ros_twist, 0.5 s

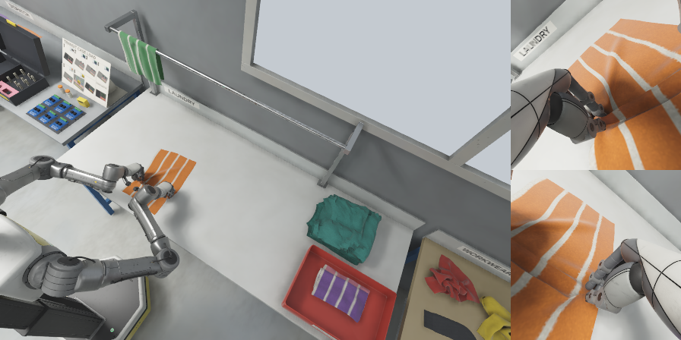R 631 -142 17, 1 0 -100, 100 -3 1, 1, tips 17 41 134, 25 58 136, 7 58 136, -11 57 131. L 637 47 17, 1 0 -100, -100 3 -1, 0, tips 17 -43 133, 26 -54 136, 2 -53 134, -12 -49 131. Base. Camera 180 -797 1461, 51 18 -84, 48 -87 11

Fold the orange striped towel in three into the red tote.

right_twist: {linear: {x: -0.002, y: 0.002, z: 0.021}, angular: {x: 0.00, y: 0.00, z: 0.00}}
right_gripper: {position: 0.012}
right_thumb: {thumb_x: -0.001, thumb_y: -0.008, thumb_z: 0.000}
right_index: {index_x: 0.000, index_y: 0.005, index_z: -0.002}
right_middle: {middle_x: -0.001, middle_y: 0.005, middle_z: -0.001}
right_ring: {ring_x: 0.000, ring_y: 0.008, ring_z: 0.001}
left_twist: {linear: {x: 0.000, y: 0.000, z: 0.000}, angular: {x: 0.00, y: 0.00, z: 0.00}}
left_gripper: {position: 0.000}
left_thumb: {thumb_x: 0.000, thumb_y: 0.000, thumb_z: 0.000}
left_index: {index_x: 0.000, index_y: 0.000, index_z: 0.000}
left_middle: {middle_x: 0.000, middle_y: 0.000, middle_z: 0.000}
left_ring: {ring_x: 0.000, ring_y: 0.000, ring_z: 0.000}
cmd_vel: {linear: {x: 0.000, y: 0.000}, angular: {z: 0.000}}
